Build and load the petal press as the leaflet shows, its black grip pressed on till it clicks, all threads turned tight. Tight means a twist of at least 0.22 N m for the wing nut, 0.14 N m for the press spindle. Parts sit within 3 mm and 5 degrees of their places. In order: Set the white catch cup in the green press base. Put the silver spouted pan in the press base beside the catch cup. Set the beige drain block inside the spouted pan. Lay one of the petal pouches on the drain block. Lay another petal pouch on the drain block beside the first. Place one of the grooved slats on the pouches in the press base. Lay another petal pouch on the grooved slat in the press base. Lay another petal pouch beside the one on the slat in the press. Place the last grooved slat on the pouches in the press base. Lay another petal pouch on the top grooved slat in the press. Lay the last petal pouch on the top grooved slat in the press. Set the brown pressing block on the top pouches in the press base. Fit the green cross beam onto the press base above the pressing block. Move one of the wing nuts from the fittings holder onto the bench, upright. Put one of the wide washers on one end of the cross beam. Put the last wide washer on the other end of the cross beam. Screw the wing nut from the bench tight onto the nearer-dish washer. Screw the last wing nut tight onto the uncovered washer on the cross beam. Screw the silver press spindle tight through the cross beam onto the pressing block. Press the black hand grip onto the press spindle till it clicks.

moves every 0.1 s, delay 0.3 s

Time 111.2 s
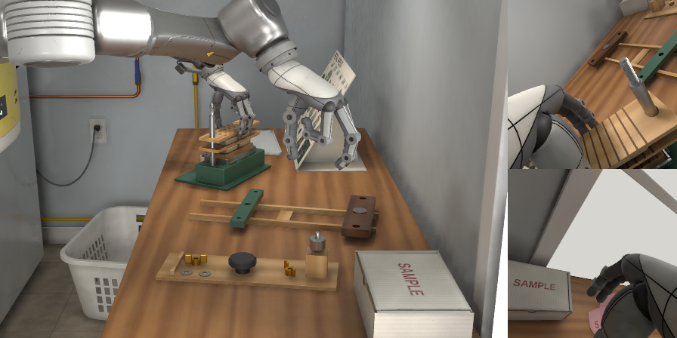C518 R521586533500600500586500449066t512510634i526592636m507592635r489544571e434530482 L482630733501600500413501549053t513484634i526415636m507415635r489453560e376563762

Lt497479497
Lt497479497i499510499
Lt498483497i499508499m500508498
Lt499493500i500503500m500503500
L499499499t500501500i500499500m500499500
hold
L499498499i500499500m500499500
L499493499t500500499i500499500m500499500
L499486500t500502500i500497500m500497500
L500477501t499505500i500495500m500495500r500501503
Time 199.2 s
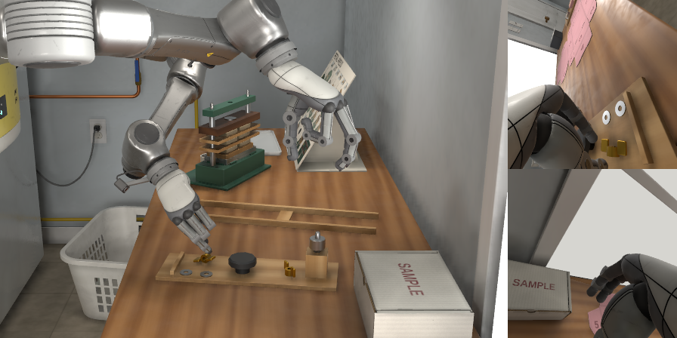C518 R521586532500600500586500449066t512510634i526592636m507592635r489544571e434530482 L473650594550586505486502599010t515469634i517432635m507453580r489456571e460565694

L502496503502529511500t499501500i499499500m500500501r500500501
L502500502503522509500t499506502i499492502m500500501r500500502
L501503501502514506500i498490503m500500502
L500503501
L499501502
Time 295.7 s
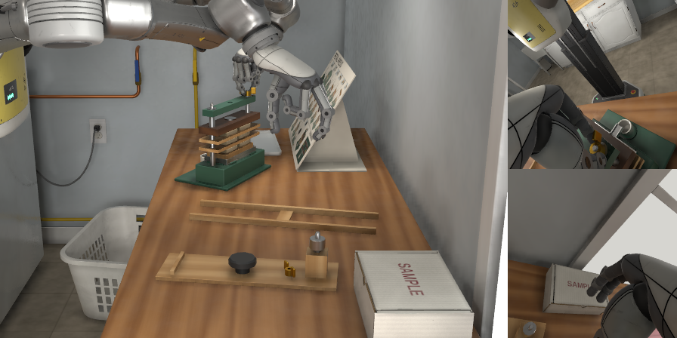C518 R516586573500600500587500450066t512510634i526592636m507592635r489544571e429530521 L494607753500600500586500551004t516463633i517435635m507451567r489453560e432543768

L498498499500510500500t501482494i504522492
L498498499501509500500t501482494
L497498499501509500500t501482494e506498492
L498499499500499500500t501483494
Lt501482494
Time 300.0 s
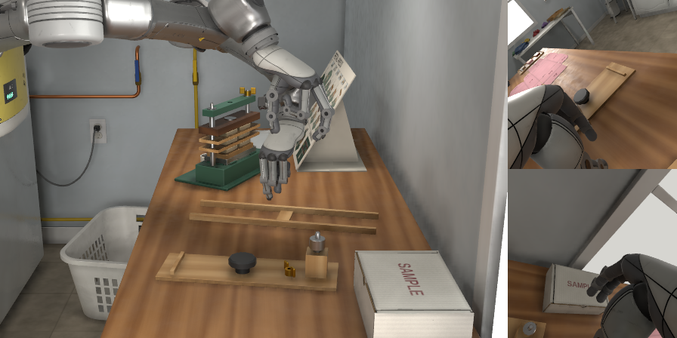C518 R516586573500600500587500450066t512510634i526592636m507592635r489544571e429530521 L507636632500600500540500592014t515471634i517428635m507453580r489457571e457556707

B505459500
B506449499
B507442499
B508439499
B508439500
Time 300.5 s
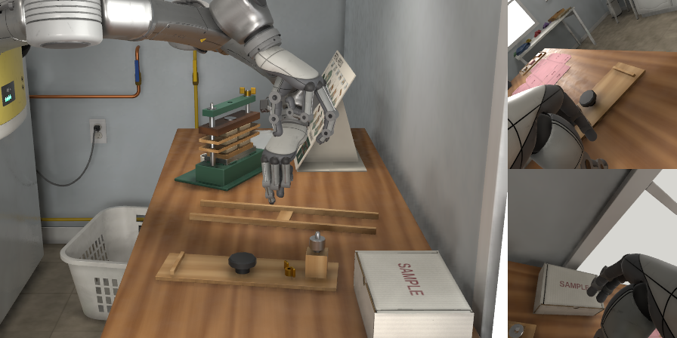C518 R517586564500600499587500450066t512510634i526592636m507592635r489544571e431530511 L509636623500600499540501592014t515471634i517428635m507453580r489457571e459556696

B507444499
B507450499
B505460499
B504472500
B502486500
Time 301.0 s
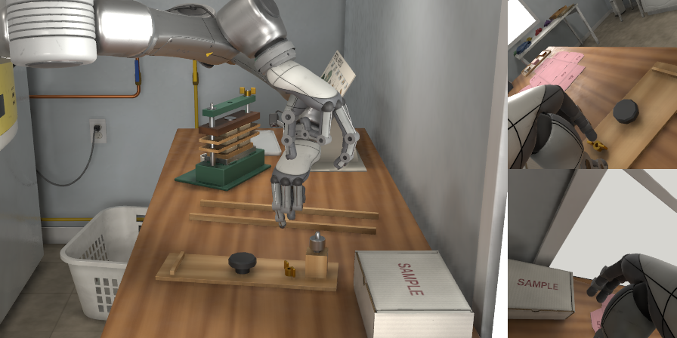C518 R521587532500600500587500450066t512510634i526592636m507592635r489544571e435530481 L513636591500600500540500592014t515471634i517428635m507453580r489457571e463556666

hold
hold
hold
hold
hold
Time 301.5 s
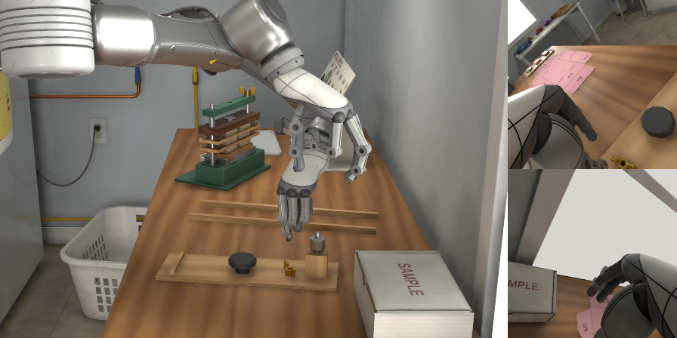C518 R523586520500600500586500450066t512510634i526592636m507592635r489544571e437529469 L515636579500600500540500592014t515471634i517428635m507453580r489457571e465556654

hold
hold
hold
hold
hold
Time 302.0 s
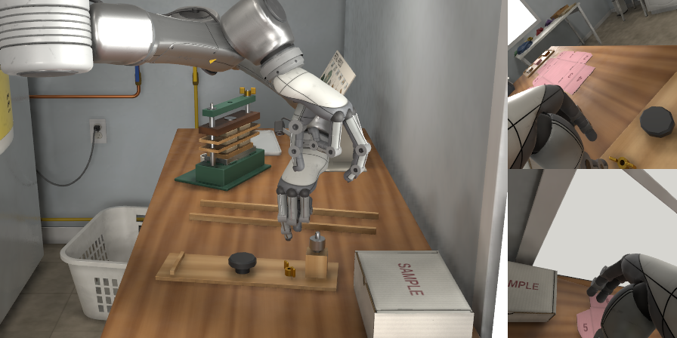C518 R523587519500600500586500450066t512510634i526592636m507592635r489544571e436530468 L515636579500600500540500592014t515471634i517428635m507453580r489457571e465556654

L498509501
L498520501
L497524502
L498520502500499500500
L498512502
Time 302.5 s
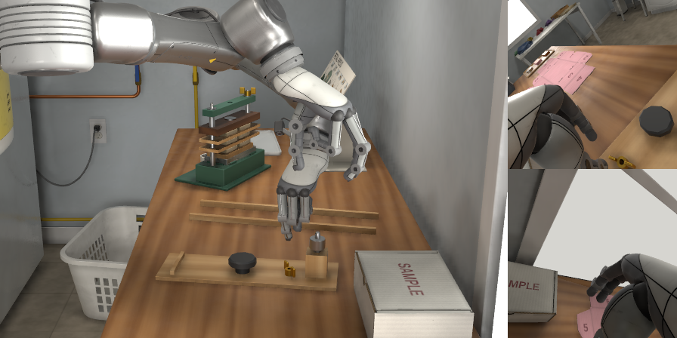C518 R523586519500600500586500450066t512510634i526592636m507592635r489544571e436530468 L515639579500600500540500592014t515471634i517428635m507453580r489457571e465559653

hold
hold
hold
hold
hold
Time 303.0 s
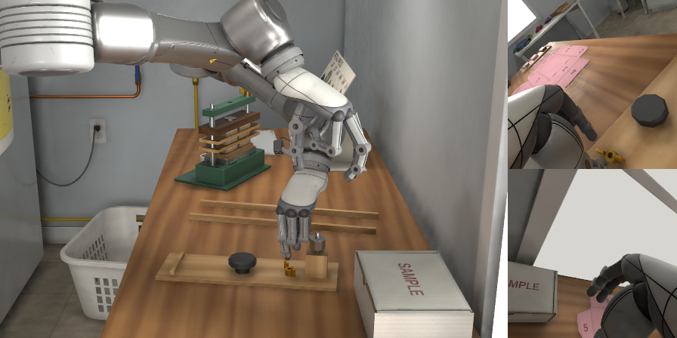C518 R523586520500600500586500450066t512510634i526592636m507592635r489544571e436530468 L514646580500600500539500592014t515471634i517428635m507453580r489457571e464563652

hold
L498498502
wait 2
L499499501
hold
L498502501
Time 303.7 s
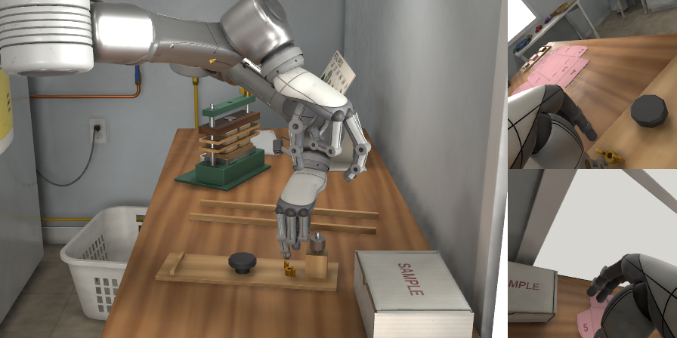C518 R523586520500600500586500450066t512510634i526592636m507592635r489544571e436530469 L514646580500600500539500592014t515471634i517428635m507453580r489457571e464563653

L496508500
L496514500e498510491
L497519500e497514489
L499519501500499499500e498515489
L498515501
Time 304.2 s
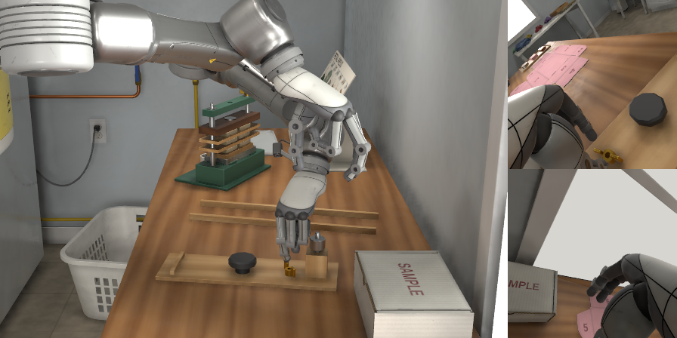C518 R523586520500600500586500450066t512510634i526592636m507592635r489544571e436530468 L514649580500600500539500592014t515471634i517428635m507453580r489457571e464565652

L498508501
hold
hold
hold
hold
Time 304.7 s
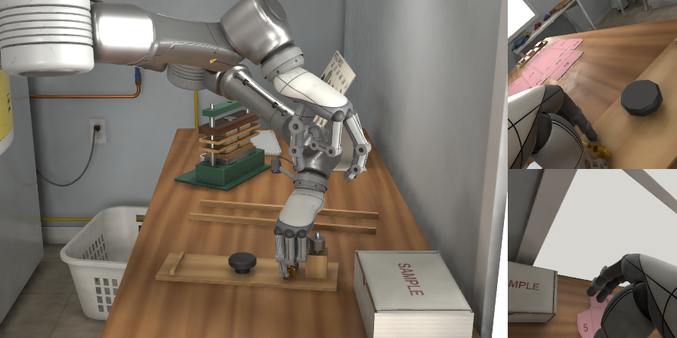C518 R523586520500600500586500450066t512510634i526592636m507592635r489544571e436530469 L514656579500600500539500592014t515471634i517428635m507453580r489457571e463569650

Lt501496500i500502500
Lt501495500i500504500
Lt501495500
Lt501496500i500504500
Lt501496500i500504500
Lt501496500i500505500
Lt500496500i500505500
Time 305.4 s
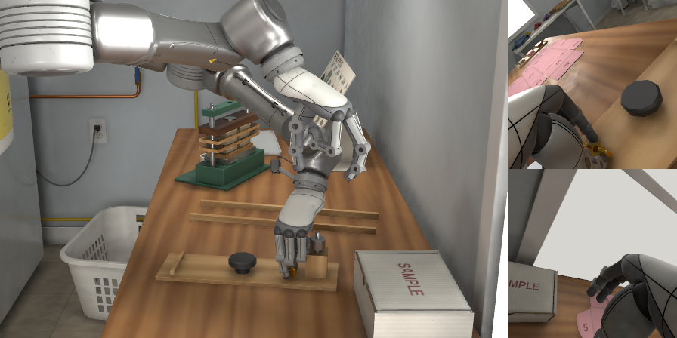C518 R523586520500600500586500450066t512510634i526592636m507592635r489544571e436530469 L514656579500600500539500592009t516467634i517430635m507453580r489457571e463569650

L499500502500500500500t500498499i500504499
Lt500492497i501509497m500500498r500500498
L499500501t501487495i502513495m500500496r500500497
L498496501t501486495i502514495r500500497
L498491501t501486496m500500497r500500497
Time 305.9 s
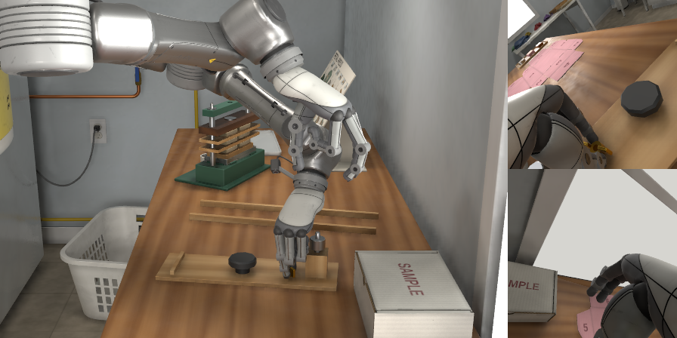C518 R523586520500600500586500450066t512510634i526592636m507592635r489544571e436530469 L514656580500600500539500592005t516464634i516433636m507453580r489457571e463569650

L497483506t500491498i501509498m500500497r500500497
L495476514t500495499i501505499m500500497r500500497
L491473529t500495499m500500497r500499497e501478534
L487474545t500494498i501507498m500500497e498476547
L483476557t500492497i501508497m500500497r500499498e493477556
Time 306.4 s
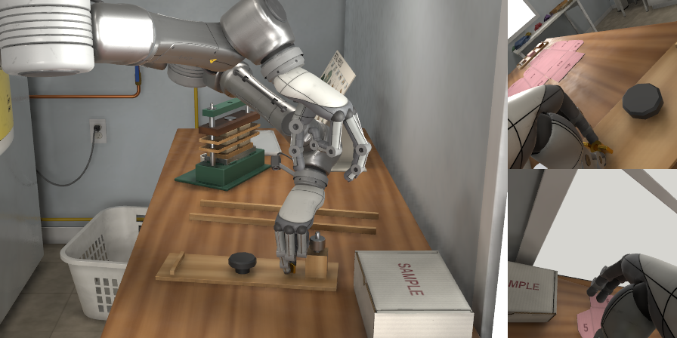C518 R523587519500600500586500450066t512510634i526592636m507592635r489544571e436530469 L513652581500600500539500592003t516463634i517434635m507452575r489457566e464565655

L482479562500499501500t500490497i501509497m500500497r500499498e488478558
L481480562500497501500t501489497i502510497m500500497r500499498e484480556
L481480561500495501500t501488496i502512496m500499498r500499498e479481555
L480479561500492501500t501487496i502513496r500499498e476479553
L481478561500489501500t501487496m500499499e471476551
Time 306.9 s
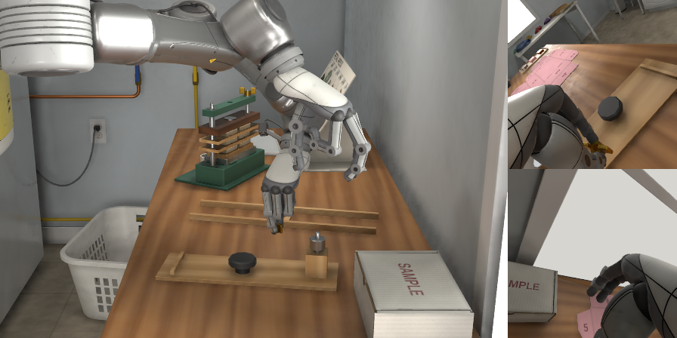C518 R523586520500600500586500450066t512510634i526592636m507592635r489544571e436530468 L507640605501600500538500593003t516463634i517434635m507452570r489455562e459551684

L480478560500486501500t501487496e466477550
L480476560500484501500t501487496e462479548
L480475559500483501500t501487496e458479545
L480475558500481501500t501487496i502514496e455479541
L480475558500480501500t501487496e452478537
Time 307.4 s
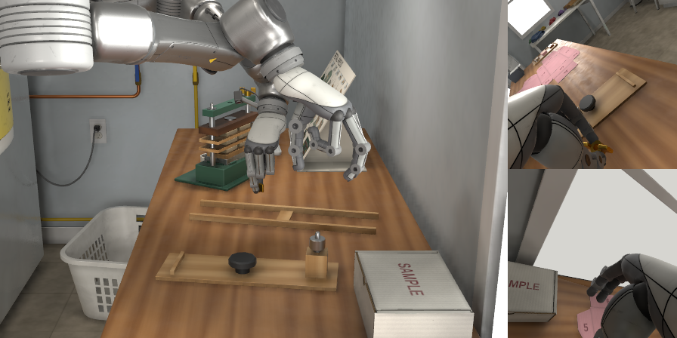C518 R523586520500600500586500450066t512510634i526592636m507592635r489544571e436530468 L497629636501600500520500598003t517462634i517434635m507451568r489454560e442538712

L480474557500479500500t500487496e449478533
L480474557500479501500t500487496
L480474557501479501500t500487496
L480474557501479501500t500487496
L480474557500479500500t500487496
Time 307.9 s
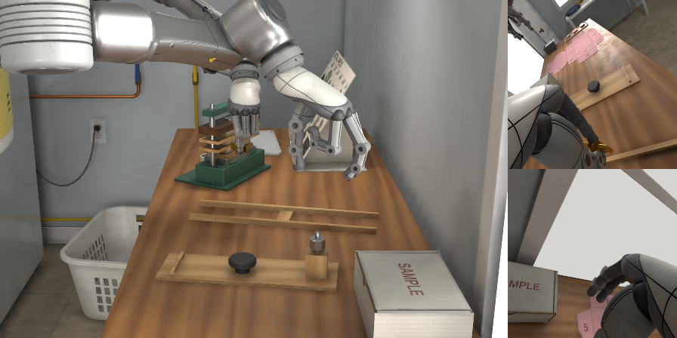C518 R523586520500600500586500450066t512510634i526592636m507592635r489544571e436530469 L487617666501600499485501599003t516462634i517434635m507451568r489454560e415527732

L480475557500479500500t500487496
L480475557500479501500t500487496
L481478554501480501500t500487496
L482482551501482500500t500487496
L486492539501486500500t500487496
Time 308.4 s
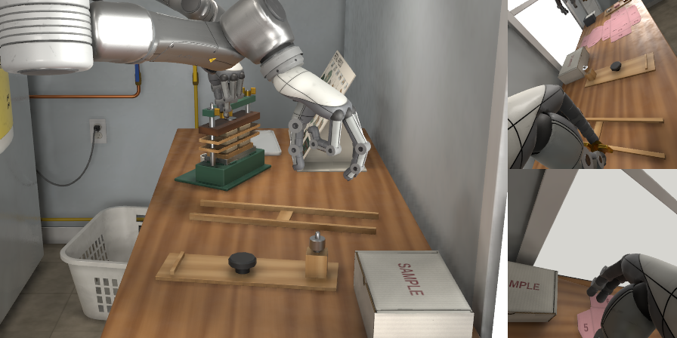C518 R523586520500600500586500450066t512510634i526592636m507592635r489544571e436530469 L479605692501600499453501588003t516462634i517434635m507451568r489454560e391524740

L492505522500492500500t500489497i502512496
L497511507500497501500t500491497i502510497
L500508500t500495498i501506498
L500502499501500500500t500495498m500501501r500500501
Lt500494498m500501502r500500502
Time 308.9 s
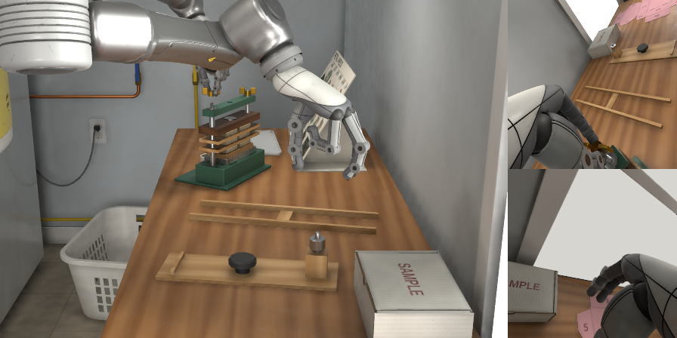C518 R523586520500600500586500450066t512510634i526592636m507592635r489544571e437530469 L471599715501600499430501572004t516462634i517434635m507451568r489454560e372524743

L497498499t500494499
Lt500494499
L499500499t500494499m500500501
L499502499t500494498
L499504499t500494498
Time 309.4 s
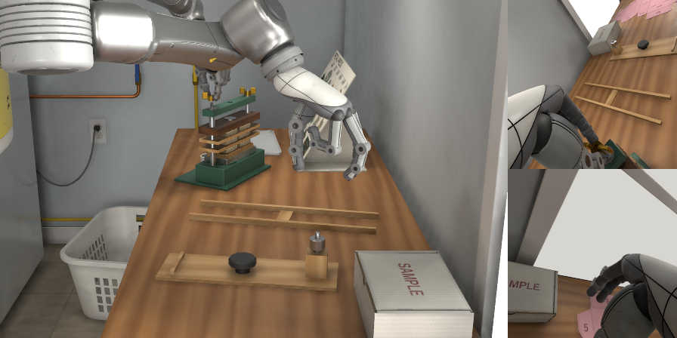C518 R523586520500600500586500450066t512510634i526592636m507592635r489544571e437530469 L471602715500600500430500571004t516463634i517434635m507452569r489454562e372524743

L499505499t500494498
L499505500t500494499
L498505500t500494499i501505499
L498506499t500492498i501507498
L499505499t500492497i501510497m500500499r500500499
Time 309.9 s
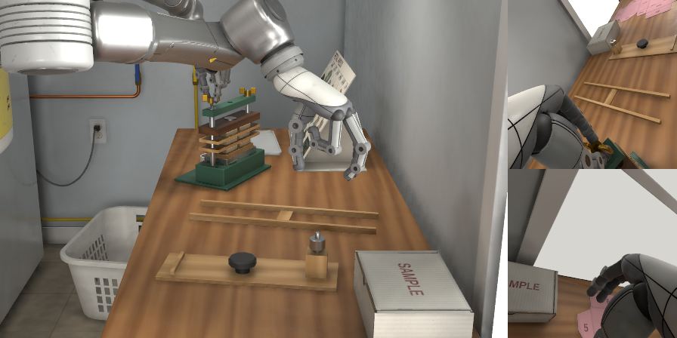C518 R523586520500600500586500450066t512510634i526592636m507592635r489544571e437530469 L471604715500600500430500571004t516463634i517434635m507452570r489454562e373524743

Lt500492498i502511497
L498501499t500491497i502512496m500499498
Lt500489497i502513496
Lt500488496i502515495
L498500500500503500500t500488496r500499499
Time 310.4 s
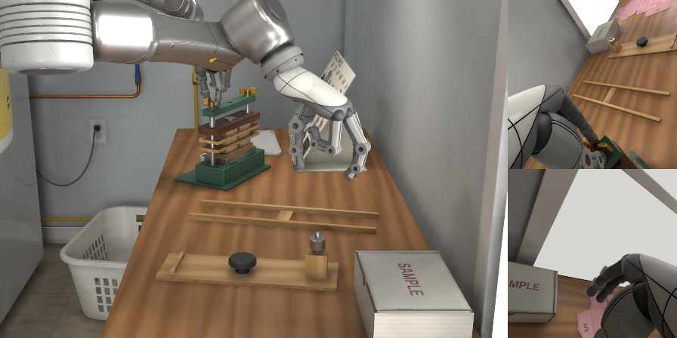C518 R523586520500600500586500450066t512510634i526592636m507592635r489544571e437530469 L471606715500600500430500571003t517462634i517433635m507452568r489454561e374525743

L498501500500519500500t500488496
L498500500501537500500t500488496
L499500500500547501500t500489497
L499500499500550501500t500490497
L498500499500550501500t500490497
L498500499500547500500t500489496
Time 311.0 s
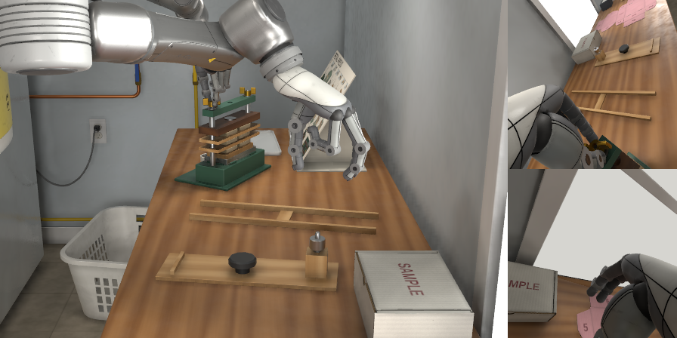C518 R523586520500600500586500450066t512510634i526592636m507592635r489544571e436530469 L471606715501600500450500586002t517461633i517433635m507451568r489453560e379525743

L498500500500531501500t500489496
Lt500489496
Lt500489496
Lt499489497
Lt500492498i502511497
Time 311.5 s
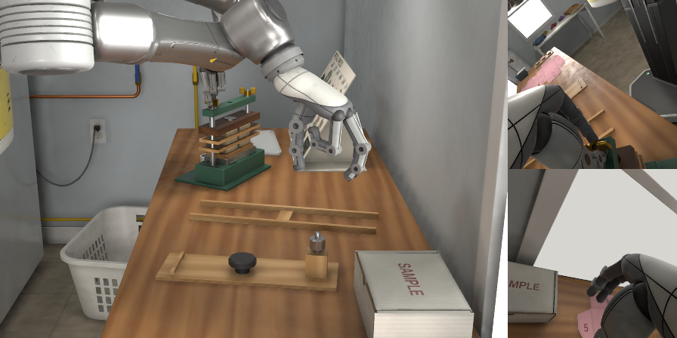C518 R523587520500600500586500450066t512510634i526592636m507592635r489544571e436530469 L471606715500600499526500597002t517461633i517433635m507451568r489453560e399528739

L497498500t500497499i501504499
L497496499t500500499i500499500
L498495500
L499494502t500500499i500499500
L500494503t500501500i500499500
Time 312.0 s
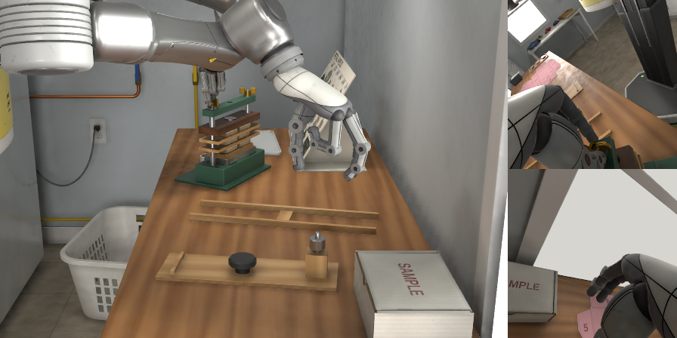C518 R523586520500600500586500450066t512510634i526592636m507592635r489544571e436530469 L471606715500600500526500597004t516462634i517433635m507451568r489453560e400528739

L500494503t500503501i500498500
Lt499509501i500495499m500501503r500502503
Lt498512501i500491499m500502507r500503507
Lt498511501m500502508r500503507
Lt499506500i500497500m500500507r500501506
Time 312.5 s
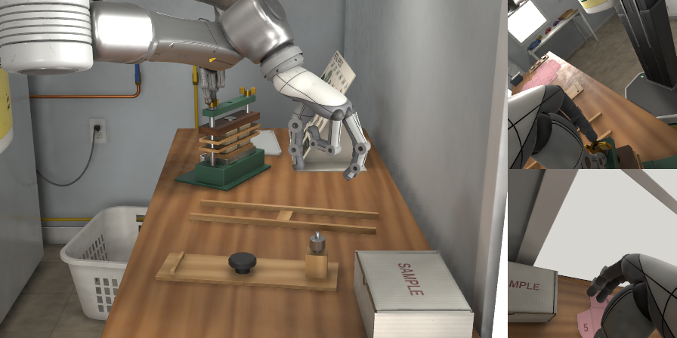C518 R523586520500600500586500450066t512510634i526592636m507592635r489544571e436530469 L471604717500600500526500597010t516466634i516428635m507452569r489454561e399528739

Lm500500505r500500504
Lt500501500r500500503
L499499498
L500499497m500500501
hold
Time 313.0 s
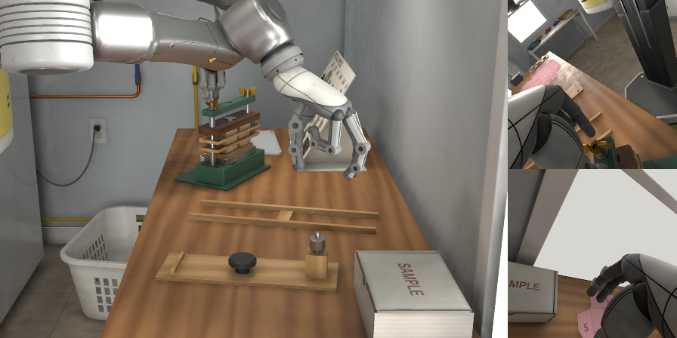C518 R523586520500600500586500450066t512510634i526592636m507592635r489544571e436530469 L471604717500600500526500597023t514477634i516421635m507453579r489456570e399528739

hold
hold
L489499508500493499500
L482499518500486499500
L487499524500481500500
L500498523500481500500
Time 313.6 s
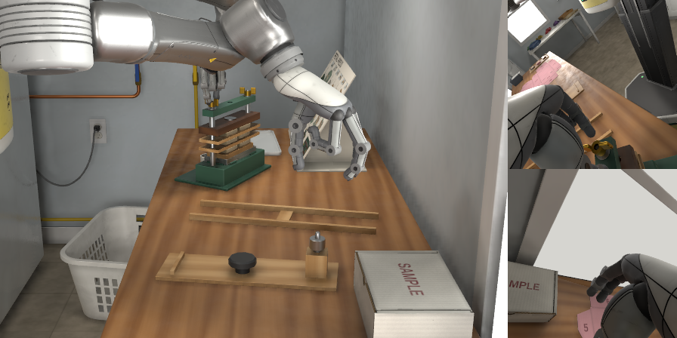C518 R523586520500600500586500450066t512510634i526592636m507592635r489544571e436530469 L471604716500600500526500597023t514477634i516421635m507453580r489456571e398528740

L513499514500481500500e503499499
L520500502500481500500i500503500e506499498
L517499488501481500500i499504500e501497499
L508499478501481499500i498503500
L492499473500481499500i498498501
